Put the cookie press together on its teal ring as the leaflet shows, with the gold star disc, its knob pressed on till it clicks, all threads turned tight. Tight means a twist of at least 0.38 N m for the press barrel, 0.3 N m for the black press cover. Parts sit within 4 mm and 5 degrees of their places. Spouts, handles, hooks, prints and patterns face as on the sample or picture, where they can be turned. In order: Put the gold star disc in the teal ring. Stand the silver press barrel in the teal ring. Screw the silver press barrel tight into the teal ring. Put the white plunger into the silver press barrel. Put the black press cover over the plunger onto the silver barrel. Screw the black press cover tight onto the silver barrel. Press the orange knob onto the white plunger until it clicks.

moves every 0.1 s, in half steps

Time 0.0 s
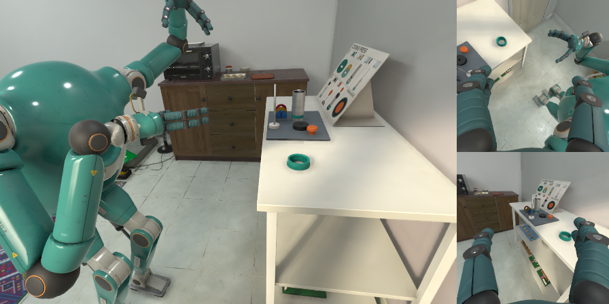C528 R465554402564512576577488438126t500425646i512574647m488574647e399611333 L467504469525576439418482445126t500575645i512426647m488426647e441520546

hold
R500494500 L499496501
R500482500e499478487 L499482501e499486501
R499468501499500499500e492456480 L496468501499500499500e496468501
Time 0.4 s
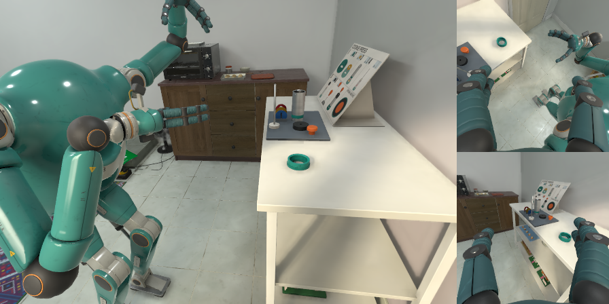C528 R465551402564512576577488438126t500425646i512574647m488574647e399609332 L467501469525575439418482445126t500575645i512426647m488426647e441519546

R499454501e491444478 L494456500e491456502
R499446499e497438481 L497448500e489446502
R499444499500500500500e496438484 L499444501500500497500e486442502
R499448501499500499500e492442488 L499448501e483444505
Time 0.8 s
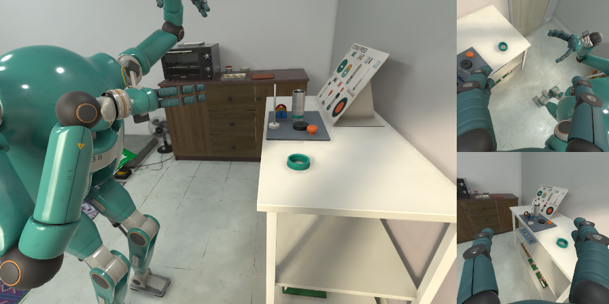C528 R465539402564512576577487438126t500425646i512574647m488574647e399596328 L466489469526575439418484445126t500575645i512426647m488426647e438507546

R499454501e485446492 L499454501e481448506
R499456501e482446492 L497456500e480448508
R500460500e478446493 L497458500e478450509
R500458500501500499500e476444492 L499458501e474446510
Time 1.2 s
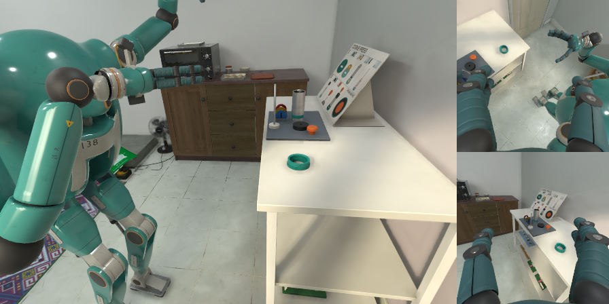C528 R465529402564512576577486438126t500425646i512574647m488574647e396583327 L465479469526575439418484445126t500575645i512426647m488426647e434495548

R500460500e475444493 L500460500e470446509
R500466500e473446495 L503464497e466444510
R501476499500500503500e468450497 L506472497e461444511
R504490499e463458498 L509488498500500503500e460450512
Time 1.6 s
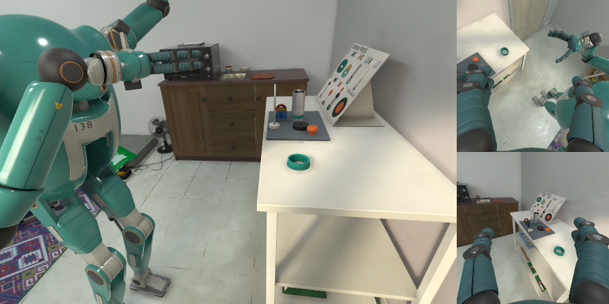C528 R465522402564511576577486438126t500425646i512574647m488574647e390571325 L466472469526575439418484445126t500575645i512426647m488426647e426483550

R504504499501500504500e476478497 L510502496501500504500
R501510499
R501506499
hold
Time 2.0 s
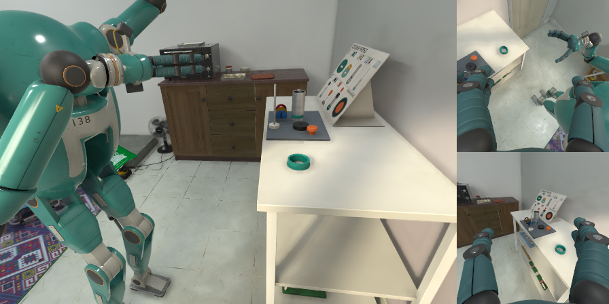C528 R466524402564512576577489437126t500425646i512574647m488574647e386569325 L467473469524576439418482445126t500575645i512426647m488426647e423479550

hold
hold
hold
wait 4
B501501501
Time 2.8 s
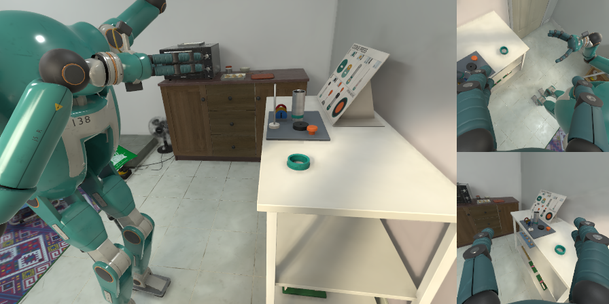C528 R465523402564512576577488438126t500425646i512574647m488574647e386568325 L467473469524576439418482445126t500575645i512426647m488426647e423479550

B508504504
L501500501 B519511510
B531518516
B541524521
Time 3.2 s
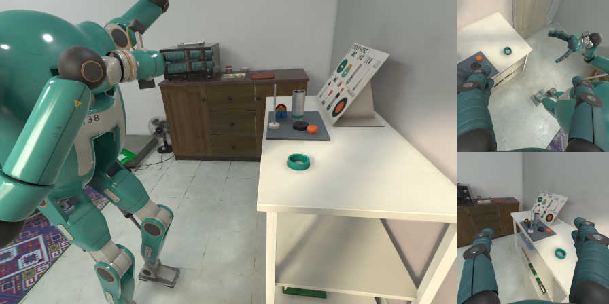C528 R474523406561512578579488440126t500425646i512574647m488574647e398568327 L473472473527576440420483443126t500575645i512426647m488426647e428479554

B547529525
B550531527
B550530527
B546527525
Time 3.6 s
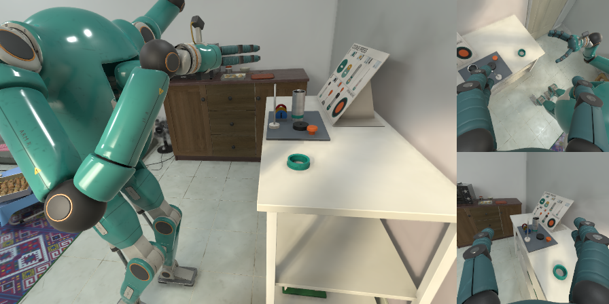C528 R501523421555512583583488446126t500425646i512574647m488574647e431568336 L495473488531576442425482436126t500575645i512426647m488426647e443479564

B538523521
B529517515
B517510509
hold
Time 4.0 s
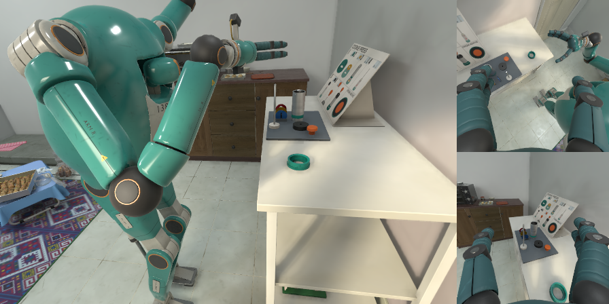C528 R517523431551512585586488451126t500425646i512574647m488574647e451568342 L509473498533576444428482433126t500575645i512426647m488426647e451479571

hold
hold
hold
hold
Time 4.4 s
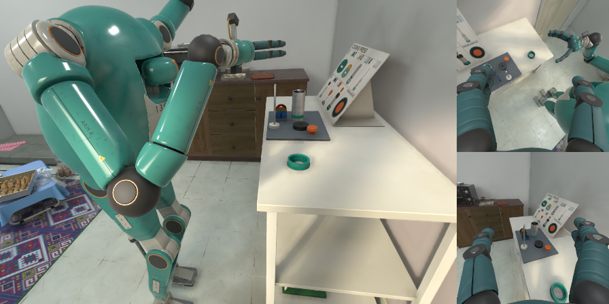C528 R516523430551512585586488450126t500425646i512574647m488574647e450568342 L507472497534576444428483433126t500575645i512426647m488426647e451479570

hold
hold
hold
hold
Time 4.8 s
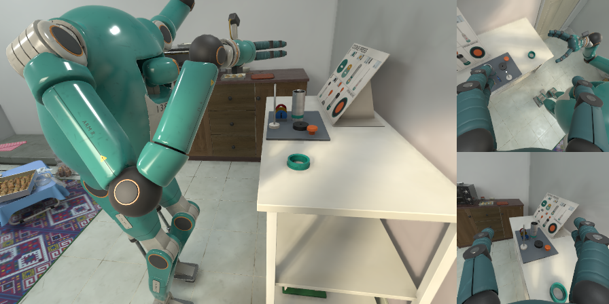C528 R516523431551512585586488450126t500425646i512574647m488574647e450568342 L507472497534576444428483433126t500575645i512426647m488426647e451479571

hold
R502518493499504501500t500506500i500494500m500494500 L507510499494488511500t500494500i500506500m500506500
R505538485499508501500t500512500i500488500m500488500 L513522499489474524500t500488500i500512500m500512500
R508558476496510501500 L518534499484460536500t500488500i500512500m500512500
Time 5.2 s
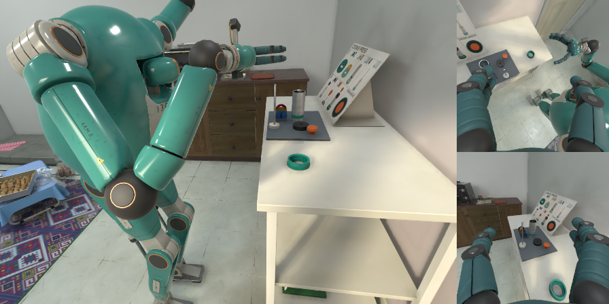C528 R517527429553513584585488448120t500431646i512568647m488568647e447570342 L509475497533576444437474427121t500570646i512432647m488432647e451479571

R510576469494514503500t500510499i500490499m500490499 L524542500478448544500t500490500i500511500m500511500
R510588464494518505500t500507500i500489500m500489500 L530550500473438554500t500493500i500511500m500511500
R510594461494518505500t500506500i500496500m500496500 L531556501472432561500t500494500i500511500m500511500
R512596462496518504500t500505500i500495500m500495500 L532556503472430561500t500495500i500511500m500511500
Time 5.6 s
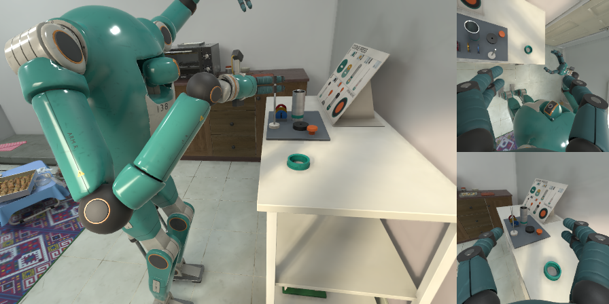C528 R519546421562518576578489439097t500441646i512556647m488556647e433577340 L514486497527578443490443418096t500559646i512446647m488446647e453482572

R512598462494520505500t500500501 L532556503470428560500t500494500i500511500m500511500
R512598462494520505500t500510501i500487500m500487500 L534554504469428561500t500493500i500511500m500511500
R512596462494518505500t500502500i500498500m500498500 L534554507467430562500t500492500i500511500m500511500
R512596462494518505500i500498500m500498500 L535552509466430561500t500491500i500512500m500512500
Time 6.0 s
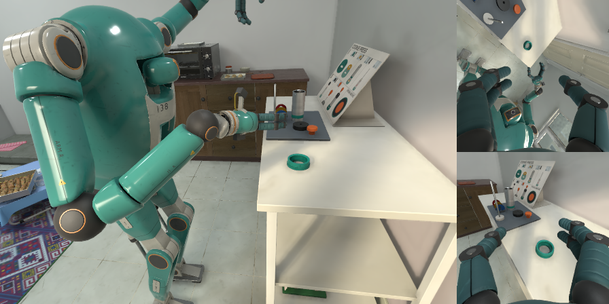C528 R522568413571524566569489429083t500448647i512548647m488548647e419582342 L522498498523575439558438446076t500551646i512458647m488458647e454487573

R512596462494518505500t500498499i500504500m500504500 L535552509466430561500t500491500i500512500m500512500
R514588468496516504500i500503500m500503500 L534552510465432562500t500491500i500511500m500511500
R517576477496514504500 L534552510463432561500t500492500i500505500m500505500e491522508
R519556494497510503500 L534554510462434562500t500489500i500504500m500504500e491522508
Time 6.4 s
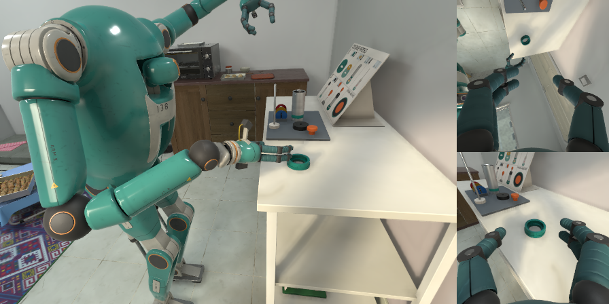C528 R525587405578529556561488421089t500446646i512552647m488552647e412585346 L529510500524569431595468502054t500541646i512470647m488470647e453493575

R518536505 L532554511460436563500t500488500
R511518506 L529556511460436563500t500496499i500505499m500505499
L526558511459438565500t500487496i500512497m500512497
L522558510457440566500t500497500i500500499m500500499
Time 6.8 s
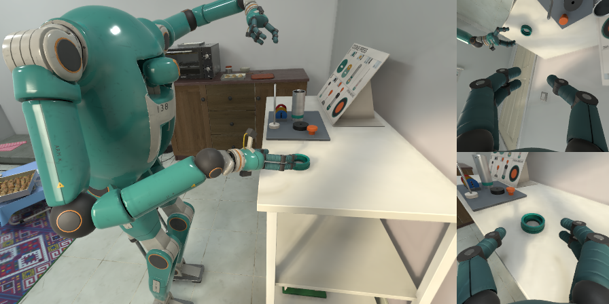C528 R528592406579529554559488420089t500446646i512552647m488552647e413586348 L535522502528559424584522549039t500531645i512475646m488475646e451499577

R500498500 L520560507456440565500i500497500m500497500
L517560506456442565500
L514560506455442566500i500497501m500497501
L511558503453442564500
